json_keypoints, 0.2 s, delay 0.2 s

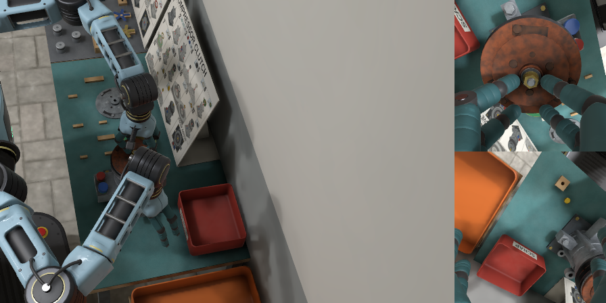R 369 -315 237, 0 0 -100, -51 86 0, 112, tips 19 -74 126, 19 74 126, -19 74 126, -19 -74 126. L 412 -95 202, -1 0 -100, -87 50 0, 20, tips 18 18 131, 19 -18 131, -19 -18 131, -19 18 131. Base. Camera 135 -960 1553, 30 48 -82, 93 -35 13
{"right": {"points": [368.5, -314.9, 356.8, 402.0, -371.7, 236.8, 335.2, -258.2, 236.7], "thumb": [18.5, -74.2, 126.2], "index": [18.6, 73.7, 126.2], "middle": [-18.6, 74.1, 126.4], "ring": [-18.6, -73.8, 126.2]}, "left": {"points": [412.3, -95.1, 322.4, 394.3, -85.2, 202.5, 429.0, -105.2, 202.3], "thumb": [18.2, 18.0, 130.9], "index": [18.6, -18.3, 131.1], "middle": [-18.6, -17.9, 130.9], "ring": [-18.6, 18.1, 131.1]}, "base": [0.0, 0.0, 0.000]}

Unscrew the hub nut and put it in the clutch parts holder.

{"right": {"points": [368.4, -314.9, 356.7, 401.9, -371.7, 236.8, 335.1, -258.2, 236.7], "thumb": [18.5, -74.7, 125.8], "index": [18.6, 74.2, 125.6], "middle": [-18.6, 73.9, 125.8], "ring": [-18.6, -74.1, 126.0]}, "left": {"points": [413.2, -96.5, 322.8, 397.5, -84.2, 202.8, 429.4, -108.2, 202.8], "index": [18.6, -18.7, 131.5], "middle": [-18.6, -18.0, 130.9], "ring": [-18.6, 18.3, 131.5]}, "base": [-0.1, 0.1, 0.000]}
